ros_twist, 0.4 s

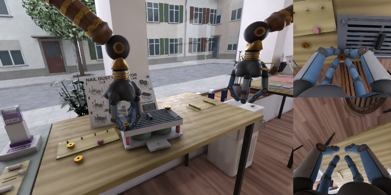R 313 -479 147, 0 0 -100, 94 33 0, 30, tips 0 -25 178, 25 0 179, 0 25 178, -25 0 179. L 478 52 114, 0 0 -100, 56 -83 -1, 26, tips 0 23 178, 23 0 179, 0 -23 179, -23 0 178. Base. Camera 8 219 378, 83 -47 -31, -51 -86 -6

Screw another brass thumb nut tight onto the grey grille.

right_twist: {linear: {x: 0.000, y: 0.002, z: 0.001}, angular: {x: 0.00, y: 0.00, z: 0.00}}
right_gripper: {position: 0.031}
right_thumb: {thumb_x: 0.000, thumb_y: 0.000, thumb_z: 0.000}
right_index: {index_x: 0.000, index_y: 0.000, index_z: 0.000}
right_middle: {middle_x: 0.000, middle_y: 0.000, middle_z: 0.000}
right_ring: {ring_x: 0.000, ring_y: 0.000, ring_z: 0.000}
left_twist: {linear: {x: 0.001, y: 0.001, z: 0.000}, angular: {x: 0.00, y: 0.01, z: 1.85}}
left_gripper: {position: 0.038}
left_thumb: {thumb_x: 0.000, thumb_y: 0.013, thumb_z: 0.000}
left_index: {index_x: 0.022, index_y: 0.000, index_z: 0.000}
left_middle: {middle_x: 0.000, middle_y: -0.014, middle_z: -0.001}
left_ring: {ring_x: -0.017, ring_y: 0.000, ring_z: 0.000}
cmd_vel: {linear: {x: 0.000, y: 0.000}, angular: {z: 0.000}}
